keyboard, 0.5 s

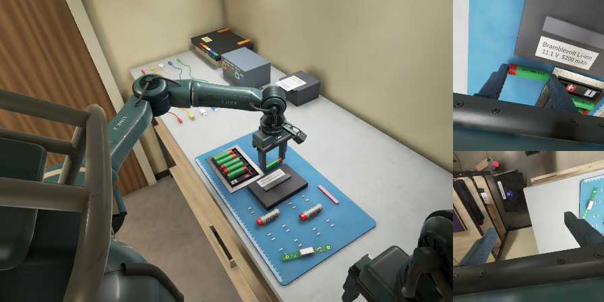R 150 395 84, 0 100 0, -48 0 88, 110. L 77 602 594, 0 100 -1, -83 0 -56, 64. Base. Camera 634, -7 68 73, 99 10 0

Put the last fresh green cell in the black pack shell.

L> a16 r44 s7 i1 e1 l1 x10
